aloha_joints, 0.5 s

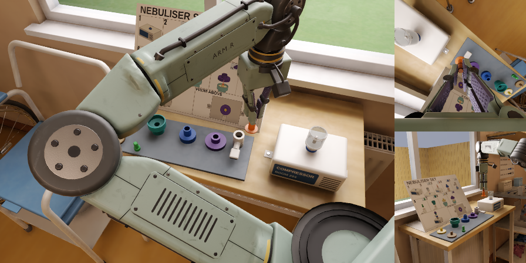R joints -39 114 65 122 -123 -97 -69, 530 -175 187, 1 1 -100, 36 93 1, 9. Torso joints 617. Camera 251 179 647, 53 -37 -77, -61 -79 -4
[-0.674, 1.981, 1.141, 2.122, -2.140, -1.699, -1.204, 0.07, 0.617]

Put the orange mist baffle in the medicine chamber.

[-0.351, 2.037, 1.083, 2.083, -2.221, -1.718, -2.429, 0.00, 0.617]
